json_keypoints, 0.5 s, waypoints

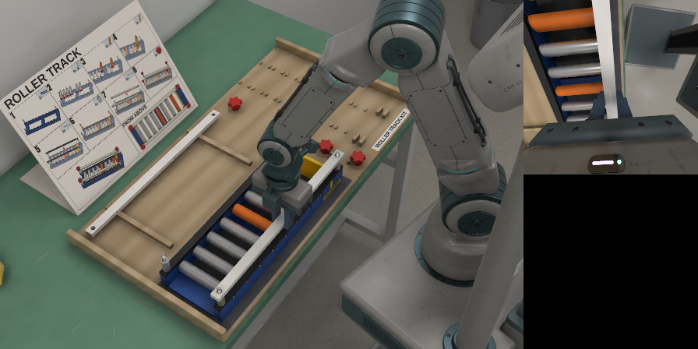R 352 184 920, 0 0 -100, -98 -20 0, 19. Base. Camera -303 790 2088, 50 -42 -76, -68 -73 -4
{"arm": {"points": [352.1, 183.6, 1039.6, 371.5, 187.9, 919.6, 332.9, 180.1, 919.6]}, "base": [0.0, 0.0, 0.000]}

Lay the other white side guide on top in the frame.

{"arm": {"points": [352.3, 184.2, 1047.6, 376.9, 188.8, 927.6, 327.5, 179.2, 927.6]}, "base": [0.0, 0.0, 0.001]}
